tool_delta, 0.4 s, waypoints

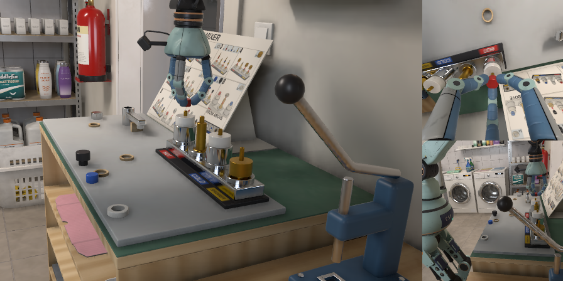R -44 186 935, 1 100 0, 28 0 96, 16, tips 0 -16 145, 14 8 146, -13 8 146. Base. Camera 325, 1 28 96, 100 -5 0

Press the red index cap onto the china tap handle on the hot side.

R500500517500500500485t500514493i481490489m517489489
